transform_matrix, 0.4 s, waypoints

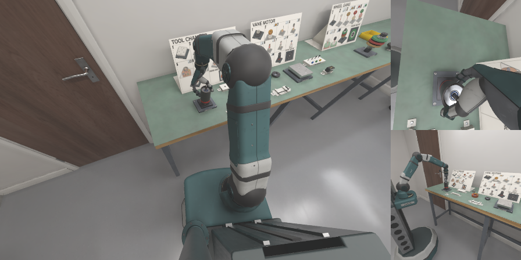R 569 53 962, -26 -55 -80, 34 72 -60, 69, tips 15 5 124, 24 89 125, 7 90 125. Base. Camera 8 166 1483, 52 -5 -85, -10 -99 0
matrix: -0.906 0.338 -0.256 0.569 0.424 0.723 -0.545 0.053 0.001 -0.602 -0.798 0.962; gripper: 0.069; thumb: 0.015 0.005 0.124; index: 0.024 0.089 0.125; middle: 0.007 0.090 0.125
base: 0.000 0.000 0.000

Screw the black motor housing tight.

matrix: -0.192 0.785 -0.590 0.571 0.981 0.153 -0.116 0.051 -0.001 -0.601 -0.799 0.961; gripper: 0.055; thumb: 0.017 0.032 0.122; index: 0.023 0.076 0.125; middle: 0.006 0.076 0.123
